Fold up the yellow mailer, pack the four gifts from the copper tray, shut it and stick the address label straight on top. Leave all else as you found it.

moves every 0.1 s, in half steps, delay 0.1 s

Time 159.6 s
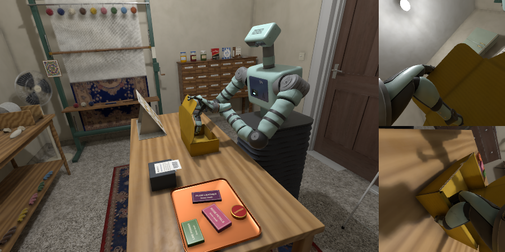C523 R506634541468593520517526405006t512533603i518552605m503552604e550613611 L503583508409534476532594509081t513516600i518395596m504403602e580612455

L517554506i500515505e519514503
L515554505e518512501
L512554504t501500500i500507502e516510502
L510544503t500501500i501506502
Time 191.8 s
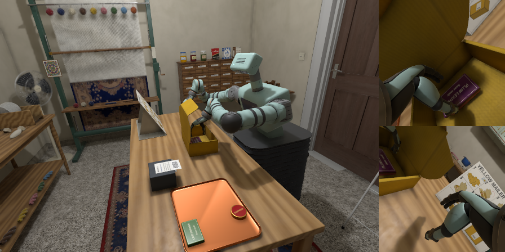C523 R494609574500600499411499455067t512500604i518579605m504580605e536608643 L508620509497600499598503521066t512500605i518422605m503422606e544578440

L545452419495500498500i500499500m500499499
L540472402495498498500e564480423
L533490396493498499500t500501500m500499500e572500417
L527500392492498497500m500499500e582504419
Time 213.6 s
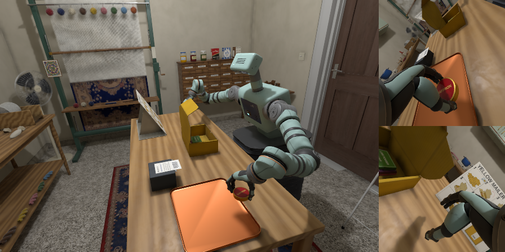C523 R494608574500600499411499455067t512500604i518579605m504580605e536608643 L540618380499600501574501433051t513495604i518430605m503431605e607607401

L486474598503468501500e526518505
L477488604503470501500e512512504
L475494605503474501500e503508503
L476494607503476501500e494502500
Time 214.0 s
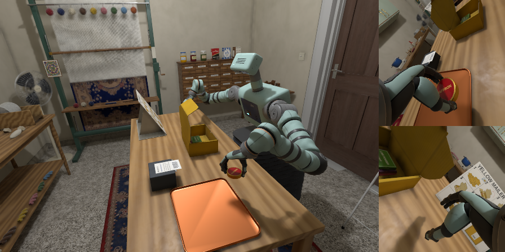C523 R494609574500600499411500455067t512500604i518579605m504580605e536608643 L537612401499600500587501451051t513495604i518430605m503431605e614611402

L476494607503478501500e486492497
L474496607503478501500e478484494
L475498605501478502500e469474493
L475498605501478502500e460466492
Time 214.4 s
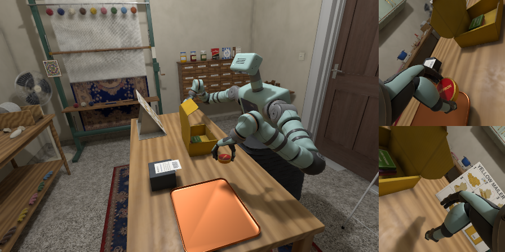C523 R494609574500600499411499455067t512500604i518579605m504580605e536608643 L531611425499600500594501467051t513495604i518430605m503431605e613611401

L475496605501480502500e448458493
L476496607503480501500e432454497
L476496607503478503500e417454503
L475496605501476504500e400456514
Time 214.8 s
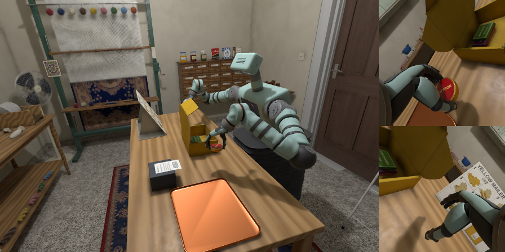C523 R494609574500600499411500455067t512500604i518579605m504580605e536608643 L526610448499600500598501482051t513495604i518430605m503431605e602603400

L474496606501476502500e386458527
L474494607501474502500e376454541
L477494609501472502500e374448555
L478494606501472502500e380444570
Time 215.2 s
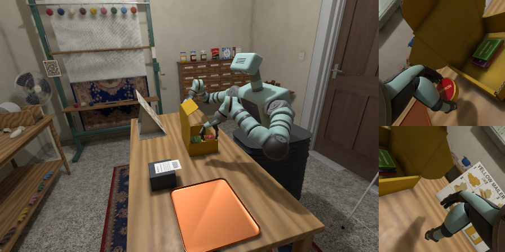C523 R494609574500600500411500455067t512500604i518579605m504580605e536608643 L521610471499600499600501502051t513495604i518430605m503431605e579594406

L478496606503474501500
L477498604503482501500
L476502596501490502500
L470514586e439492579
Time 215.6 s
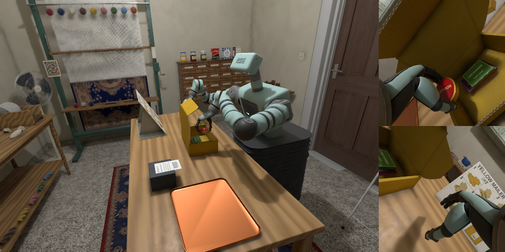C523 R494609574500600499411500455067t512500604i518579605m504580605e536608643 L516609494499600499598502519051t513495604i518430605m503431605e555582424

L465528573e452522569
L464546549503500501500e470544549
L466556529e485558532
L478554511
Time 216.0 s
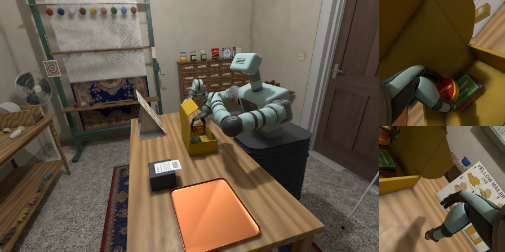C523 R493609574500600499411499455067t512500604i518579605m504580605e536608643 L508616508498600499598502520051t513495604i518430605m503431605e544585439

L492546501
L499540498
L503534497
L503522497
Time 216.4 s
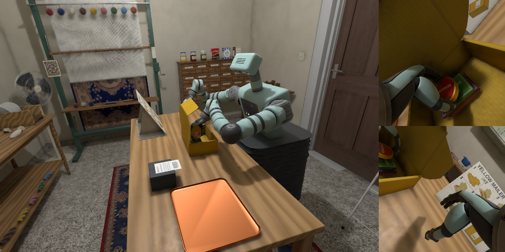C523 R494609574500600499411499455067t512500604i518579605m504580605e536608643 L506626509498600499598502520051t513494604i518430605m503431605e544595441

hold
hold
hold
L502504499
L502508499
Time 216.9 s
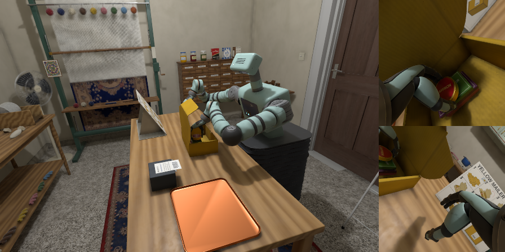C523 R494609574500600499411499455067t512500604i518579605m504580605e536608643 L506627508498600500598502520051t513494604i518430605m503431605e545597441

L502510499
L502510499
L502510499
L504512499
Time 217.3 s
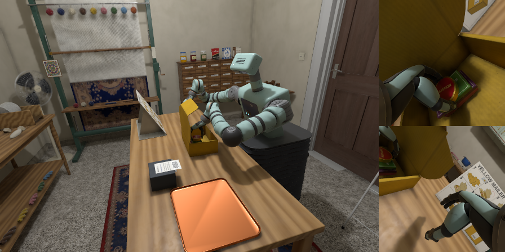C523 R494609574500600499411499455067t512500604i518579605m504580605e536608643 L505629509498600500598502520051t513494604i518430605m503431605e545598441

L502500499
L502500499
hold
hold
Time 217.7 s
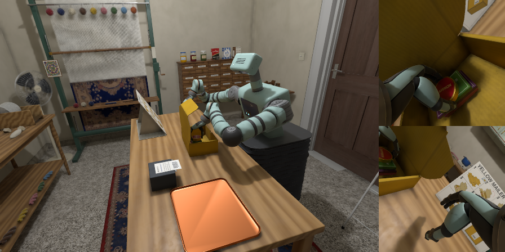C523 R493609574500600499411500455067t512500604i518579605m504580605e536608643 L505629509498600500598502520051t513494604i517430605m503431605e545598441

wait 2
Lt500488500i500508500m500503500
Lt500496500i500503500m500501500
Lt500501500i500499500m500499500
Lt500501500i500499500
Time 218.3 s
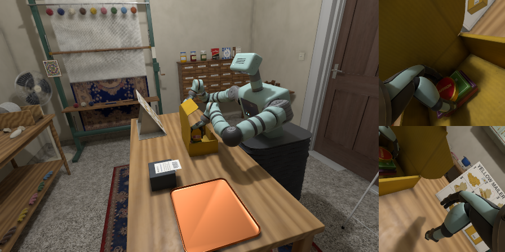C523 R494609574500600499411499455067t512500604i518579605m504580605e536608643 L506629509498600500598502520052t512495604i518430605m503431605e545598441

Lt500502500i500498500m500498500
Lt500502500i500498500m500497500
Lt500505500i500494500m500493500
Lt500504500i500494500m500493500
